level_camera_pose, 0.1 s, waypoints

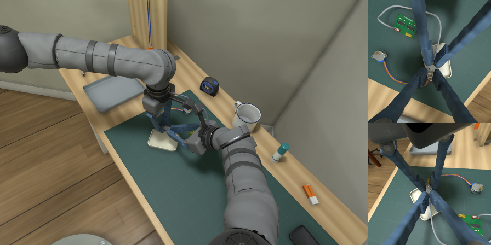R 9 646 419, -62 61 49, 61 -2 79, 2. L -26 651 446, 6 100 -2, -57 2 -82, 14. Camera 1496, 6 81 58, 100 -7 0
R502662355438561549561498579002 L494663362506600498443502418014

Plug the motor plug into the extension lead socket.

R501662355437561549561499579000 L494662361507600499444503417000
